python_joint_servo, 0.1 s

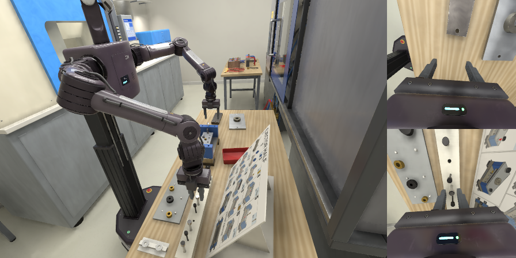R joints 93 52 -125 78 -58 8 33, 516 -382 82, 0 0 -100, 100 -9 0, 26. L joints 96 40 -127 87 -57 6 44, 510 262 90, 0 0 -100, 100 -6 0, 72. Torso joints 862. Base. Camera 644 -829 624, -21 85 -49, 98 18 -10
right.servo_j([1.621, 0.899, -2.176, 1.354, -1.013, 0.143, 0.576])
right.gripper.move(0.026)
left.servo_j([1.678, 0.707, -2.216, 1.523, -0.997, 0.102, 0.761])
left.gripper.move(0.072)
torso.move(0.862)
base.move(0.000, 0.000, 0.000)

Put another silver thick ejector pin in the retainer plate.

right.servo_j([1.620, 0.893, -2.174, 1.352, -1.014, 0.143, 0.580])
